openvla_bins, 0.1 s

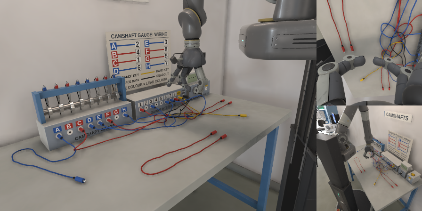R 138 -58 872, 5 94 33, -51 -26 82, 17, tips 0 -21 158, 30 125 157, 0 19 160, -30 125 157. Base. Camera 1255, -4 -94 -33

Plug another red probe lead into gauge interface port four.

128 128 128 128 128 128 29 128 128 128 128 128 128 128 128 128 128 128 128 116 128 128
